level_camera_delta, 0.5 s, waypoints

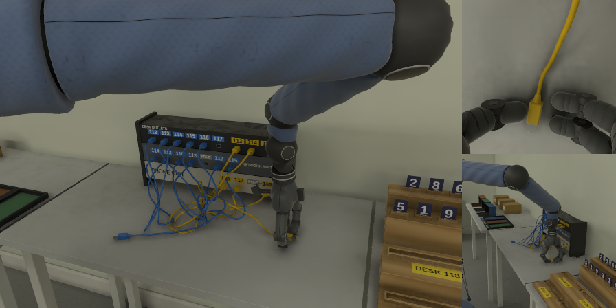R 129 621 866, 8 100 0, 34 -3 94, 26, tips 0 -25 158, 15 23 160, -15 23 160. Base. Camera 624, -1 39 92, 100 4 0

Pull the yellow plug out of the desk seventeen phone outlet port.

R500474500500500500504t500498501i500502500m500501500 B500500500
